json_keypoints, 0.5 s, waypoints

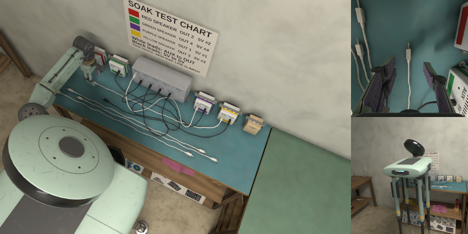R 623 374 62, 0 3 -100, 100 0 0, 52. Base. Camera 87 -270 1225, 41 13 -90, 44 -90 7
{"arm": {"points": [623.9, 369.9, 182.3, 587.4, 373.8, 62.6, 659.3, 373.9, 62.2]}, "base": [0.0, 0.0, 0.000]}

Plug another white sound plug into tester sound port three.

{"arm": {"points": [622.3, 371.3, 139.0, 601.8, 375.1, 19.2, 641.7, 375.5, 19.0]}}
